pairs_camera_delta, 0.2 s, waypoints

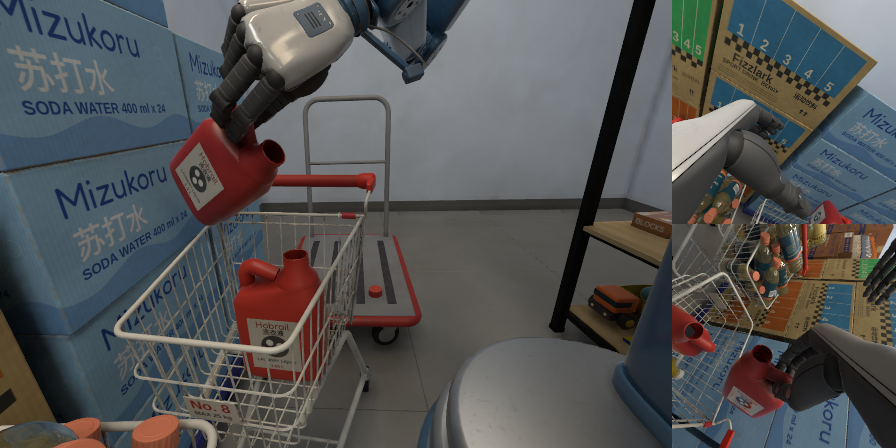R -134 -147 445, -68 44 58, -43 41 -81, 14, tips 22 51 176, 33 89 177, 9 84 178, -14 61 79, -31 60 72. L -173 -234 86, -35 14 93, 90 -22 37, 136, tips 21 15 175, 30 -148 177, 6 -149 178, -18 -150 173, -40 -147 146. Camera 810, -3 -94 -35

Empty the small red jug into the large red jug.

R: position x=+8 y=+22 z=+13 rotation rx=+7.2 ry=-1.3 rz=+10.4 grip=-14 thumb thumb_x=+2 thumb_y=+31 thumb_z=-12 index index_x=-2 index_y=-14 index_z=-4 middle middle_x=-1 middle_y=-16 middle_z=-8 ring ring_x=-1 ring_y=+0 ring_z=+0 little little_x=+1 little_y=+0 little_z=+0 | L: position x=+0 y=+0 z=+0 rotation rx=+0.0 ry=-0.1 rz=+0.0 index index_x=+0 index_y=+0 index_z=+0 middle middle_x=+0 middle_y=+0 middle_z=+0
